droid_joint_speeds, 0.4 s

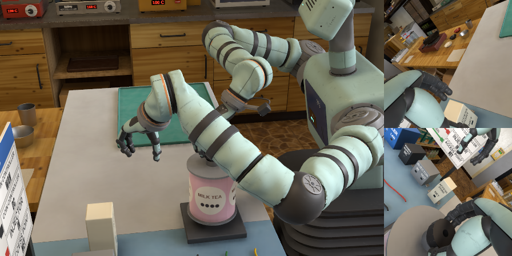R joints 121 20 -73 100 106 -108 128, 411 147 220, 0 -1 -100, 97 24 0, 43, tips 14 13 105, 18 68 105, 4 68 105. L joints 78 69 -30 90 124 -100 42, 570 252 281, -8 -15 -99, -87 50 0, 50, tips 13 -8 105, 18 -71 106, 4 -70 106. Torso joints 192. Base. Camera 501 1094 776, -4 -89 -46, -100 5 -1

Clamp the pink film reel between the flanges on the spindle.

[-0.78, 0.14, 0.67, 0.06, -0.24, 0.68, -2.58, 0.40, 0.001, -0.003, 0.000, 0.000, 0.004, 0.000, 0.000, 0.000, 0.000, 0.00, 0.00, 0.00, 0.00, 0.00, 0.00, 0.00, 0.37, 0.000, 0.000, 0.000, 0.000, 0.000, 0.000, 0.000, 0.000, 0.000, 0.000, 0.000, 0.000, 0.000]
